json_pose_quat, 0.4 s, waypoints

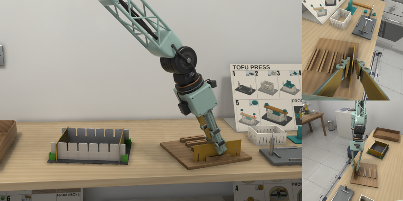R -248 -1107 64, -15 -45 -88, -95 32 0, 23. Base. Camera -1032 -111 553, 72 -64 -26, -66 -75 2
{"arm": {"position": [-0.248, -1.107, 0.064], "rotation": [0.199, 0.564, -0.789, 0.143], "gripper": 0.023}, "base": [0.000, 0.000, 0.000]}

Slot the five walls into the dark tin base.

{"arm": {"gripper": 0.000}}
